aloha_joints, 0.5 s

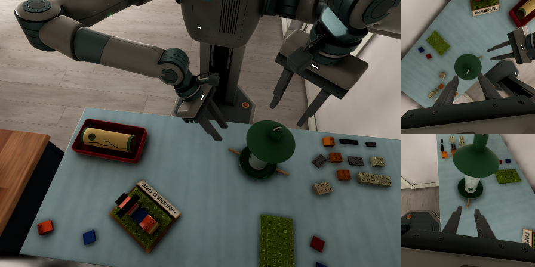R joints 99 22 -98 117 -94 50 17, 515 108 113, 9 55 -83, 99 -17 0, 40. L joints 118 45 -86 102 114 -108 -146, 541 253 316, 0 0 -100, -46 -89 0, 60. Torso joints 553. Camera 868 135 725, -47 -12 -87, -26 97 1
[2.051, 0.780, -1.506, 1.781, 1.998, -1.878, -2.542, 0.47, 1.732, 0.386, -1.704, 2.034, -1.640, 0.865, 0.299, 0.31, 0.553]

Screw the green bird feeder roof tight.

done
